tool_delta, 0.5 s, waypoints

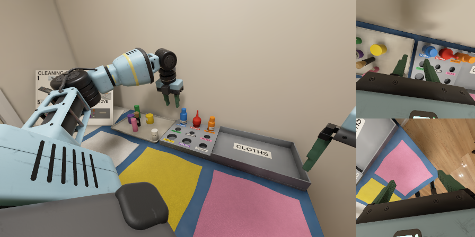R 284 204 131, 0 100 0, 57 0 -82, 110. L -27 266 605, 11 97 20, 90 -1 -44, 42. Base. Head 55 30. Camera 407, 0 50 87, 100 0 0

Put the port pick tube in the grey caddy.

L401352481501500500500 B500500500 E500500
